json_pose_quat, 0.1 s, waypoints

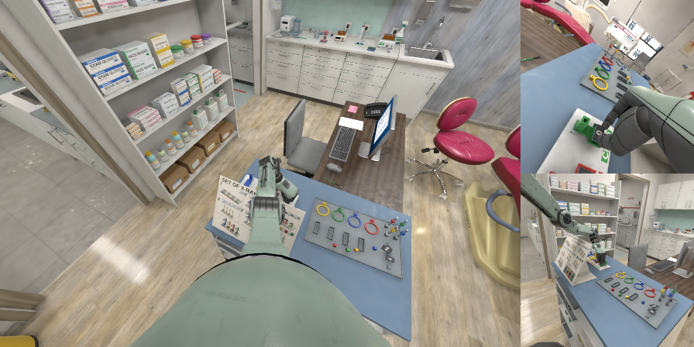R 662 -135 62, 2 -2 -100, -53 -85 1, 3, tips 19 39 149, 22 70 151, 8 54 76, -13 52 68. Base. Camera 106 2 943, 64 2 -77, 3 -100 0
{"arm": {"position": [0.662, -0.135, 0.062], "rotation": [0.008, 0.962, -0.274, 0.013], "gripper": 0.003, "thumb": [0.019, 0.039, 0.149], "index": [0.022, 0.070, 0.151], "middle": [0.008, 0.054, 0.076], "ring": [-0.013, 0.052, 0.068]}, "base": [0.000, 0.000, 0.000]}

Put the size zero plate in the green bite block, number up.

{"arm": {"position": [0.662, -0.135, 0.059], "rotation": [0.007, 0.961, -0.277, 0.013], "gripper": 0.000, "thumb": [0.021, 0.052, 0.145], "index": [0.024, 0.056, 0.146], "middle": [0.008, 0.053, 0.077], "ring": [-0.013, 0.051, 0.068]}, "base": [0.000, 0.000, 0.001]}
